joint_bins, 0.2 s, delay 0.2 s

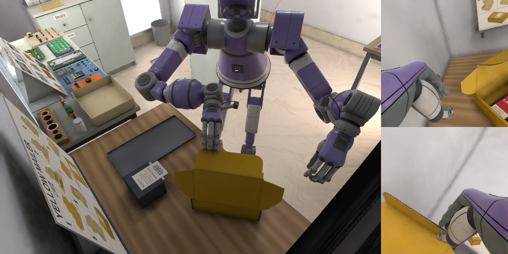R joints 96 27 -80 118 -18 -77 81, 591 34 246, 79 16 -59, 58 11 81, 9, tips 14 34 124, 19 58 127, 5 58 124, -13 56 122. L joints 69 40 4 96 58 -90 8, 585 320 222, 12 -33 -94, -98 10 -16, 23, tips 15 -29 124, 21 -66 125, 4 -67 126, -13 -67 121. Torso joints 391. Base. Camera 1105 178 883, -65 -27 -71, -31 95 -8

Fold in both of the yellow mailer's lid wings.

126 138 145 131 159 127 139 66 128 128 128 128 124 128 128 128 128 127 131 129 130 122 130 116 133 130 133 66 128 128 128 128 128 128 128 128 128 128 128 128 127 128 128 128
